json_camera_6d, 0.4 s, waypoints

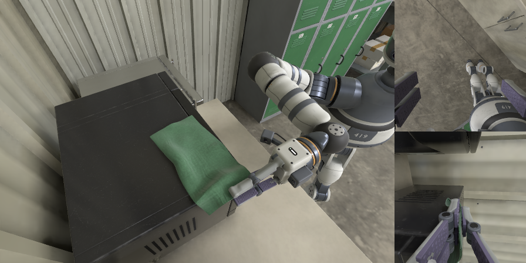R 79 115 385, -88 44 -18, -14 -59 -80, 2. L 760 107 388, 3 63 77, -96 -20 19, 120. Camera 662, -3 -63 -77
{"right": {"position": [0.079, 0.115, 0.385], "rotation": [0.455, 0.679, -0.577, -0.136, -0.587, -0.798], "gripper": 0.002}, "left": {"position": [0.760, 0.107, 0.388], "rotation": [-0.276, 0.747, -0.605, -0.961, -0.197, 0.195], "gripper": 0.120}}

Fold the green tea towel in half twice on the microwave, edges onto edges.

{"right": {"position": [0.072, 0.089, 0.366], "rotation": [0.364, 0.386, -0.848, -0.352, -0.785, -0.509], "gripper": 0.000}, "left": {"position": [0.760, 0.107, 0.388], "rotation": [-0.275, 0.748, -0.604, -0.961, -0.196, 0.195], "gripper": 0.120}}
